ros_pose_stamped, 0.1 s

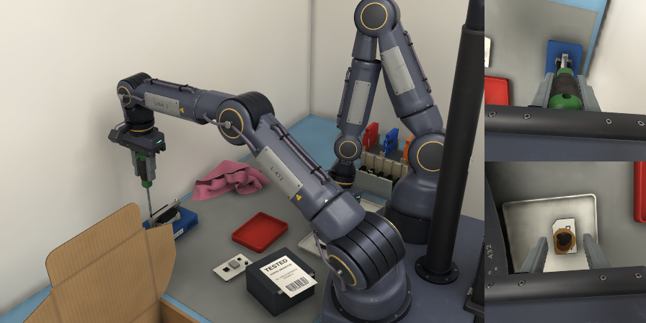R 265 -94 48, 4 30 -95, 99 -12 0, 50. L 666 135 219, 4 3 -100, 100 -2 4, 31. Base. Camera -202 952 939, 49 -70 -52, -83 -55 -5
right_pose: {position: {x: 0.2648, y: -0.0937, z: 0.0478}, orientation: {x: -0.739, y: -0.655, z: -0.118, w: 0.102}}
right_gripper: {position: 0.0502}
left_pose: {position: {x: 0.6656, y: 0.1351, z: 0.2187}, orientation: {x: 0.713, y: 0.701, z: 0.026, w: 0.003}}
left_gripper: {position: 0.0314}
base: {forward: 0.0000, left: 0.0000, turn_left: 0.000}

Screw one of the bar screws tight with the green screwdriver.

right_pose: {position: {x: 0.2650, y: -0.0937, z: 0.0477}, orientation: {x: -0.740, y: -0.655, z: -0.118, w: 0.102}}
left_pose: {position: {x: 0.6658, y: 0.1337, z: 0.2169}, orientation: {x: 0.858, y: 0.513, z: 0.032, w: 0.003}}
left_gripper: {position: 0.0001}
base: {forward: -0.0002, left: -0.0002, turn_left: 0.000}
